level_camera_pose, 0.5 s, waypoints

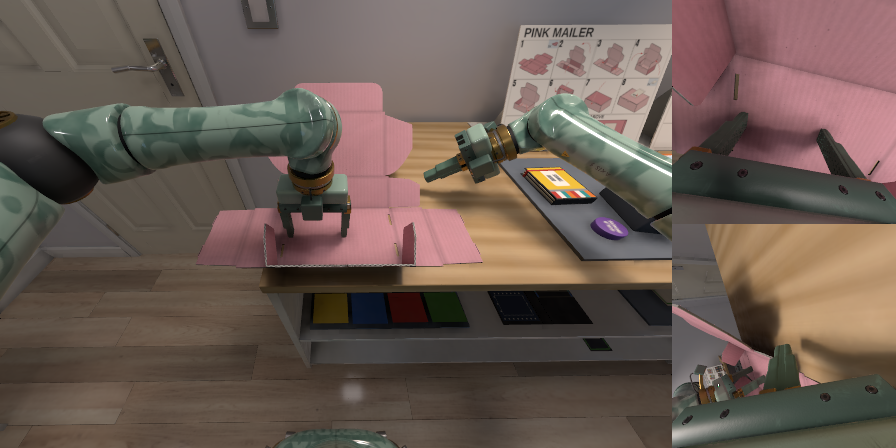R 215 310 420, -76 63 15, 64 77 1, 0. L -37 342 285, 0 100 1, 100 0 0, 95. Base. Head 0 49. Camera 1207, 0 75 66, 100 0 0
R554578355424563515564577501000 L491586321500600501600500500095 B500500500 E500500

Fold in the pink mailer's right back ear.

R545580347425564516565576501000 L491588321500600500600500500095
